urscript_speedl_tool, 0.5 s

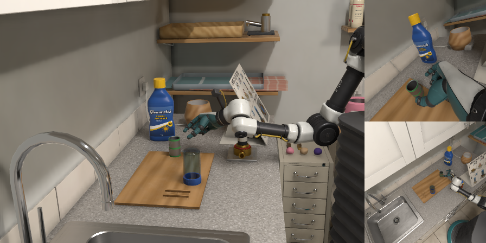R 3 506 1478, -80 58 -15, -18 0 98, 42, tips 15 7 124, 15 86 126, 7 43 74, -10 40 65, -21 39 59. Base. Camera 603, -1 30 95, 100 4 0

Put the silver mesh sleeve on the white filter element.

speedl(in_tool([-0.003, 0.002, 0.106, 0.00, 0.00, 0.00]), a=5)
rq_move(160)
set_thumb([0.000, 0.008, 0.000])
set_index([0.000, -0.008, 0.000])
set_middle([0.000, 0.000, 0.000])
set_ring([0.000, 0.000, 0.000])
set_little([0.000, 0.000, 0.000])
set_base([0.000, 0.000, 0.000])
